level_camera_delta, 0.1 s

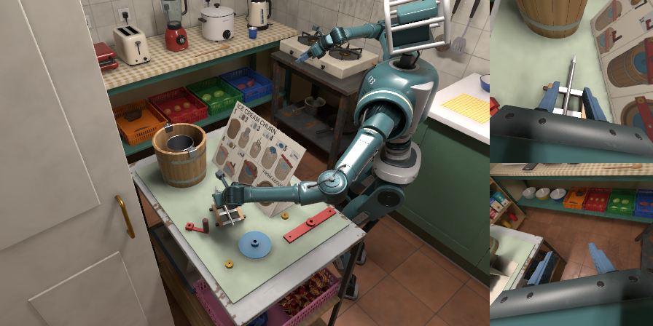R 269 689 1609, -70 64 32, 42 0 91, 65. L -81 940 917, -24 71 66, 93 -1 36, 44. Base. Camera 1835, 0 64 77, 100 0 0

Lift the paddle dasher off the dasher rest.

R500500500 L493515518499500501494 B500500500
